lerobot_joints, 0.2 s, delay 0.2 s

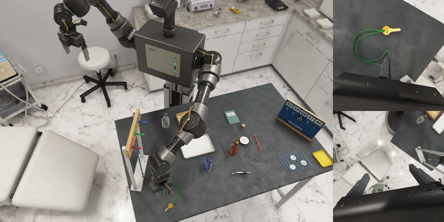R joints 165 24 -141 96 -84 62 133, 425 -314 1470, 0 0 -100, 0 100 0, 110. L joints 81 13 -115 42 -63 12 -2, 664 257 919, 4 0 -100, 80 -60 3, 1. Torso joints 879. Base. Camera 1079 511 2227, -55 -29 -78, -45 89 -1
{"right_j1.pos": 165.0, "right_j2.pos": 24.0, "right_j3.pos": -141.1, "right_j4.pos": 96.2, "right_j5.pos": -83.8, "right_j6.pos": 62.0, "right_j7.pos": 133.4, "right_grip.pos": 100, "left_j1.pos": 81.0, "left_j2.pos": 13.0, "left_j3.pos": -115.1, "left_j4.pos": 42.3, "left_j5.pos": -62.6, "left_j6.pos": 11.8, "left_j7.pos": -2.3, "left_grip.pos": 1, "t1.pos": 878.7, "forward.pos": 0.0, "left.pos": 0.0, "turn_left.pos": 0.0}

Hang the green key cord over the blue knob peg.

{"right_j1.pos": 165.0, "right_j2.pos": 24.0, "right_j3.pos": -141.2, "right_j4.pos": 96.2, "right_j5.pos": -83.8, "right_j6.pos": 62.0, "right_j7.pos": 133.4, "right_grip.pos": 100, "left_j1.pos": 92.0, "left_j2.pos": 25.7, "left_j3.pos": -110.8, "left_j4.pos": 65.2, "left_j5.pos": -65.5, "left_j6.pos": 4.4, "left_j7.pos": -4.8, "left_grip.pos": 0, "t1.pos": 878.7, "forward.pos": 0.2, "left.pos": 0.0, "turn_left.pos": 0.0}
